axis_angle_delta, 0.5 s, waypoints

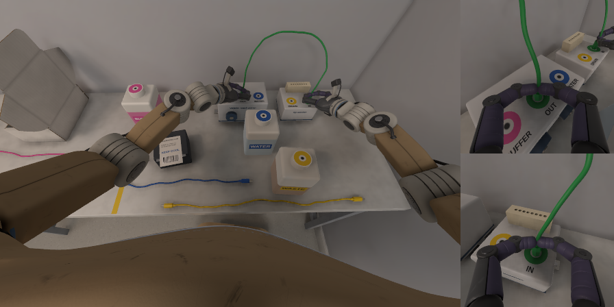R 672 -258 912, 85 35 -39, 39 -92 1, 0, tips 0 -9 129, 0 7 131. L 636 10 942, 72 -54 -43, -60 -80 0, 0, tips 0 8 129, 0 -6 130. Base. Head 6 60. Camera 78 6 1409, 50 5 -87, 10 -100 0

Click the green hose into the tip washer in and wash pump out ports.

right position: 0.2 -0.1 0.4; rotation: -0.25 0.97 0.05 0.7; thumb: 0.0 1.8 -1.3; index: 0.0 -2.8 -2.3
left position: 0.2 0.0 0.6; rotation: 0.58 0.81 0.07 1.1; thumb: 0.0 -1.8 -1.3; index: 0.0 2.6 -2.1
base: 0.0 0.0 0.0
head: 0.0 -0.1
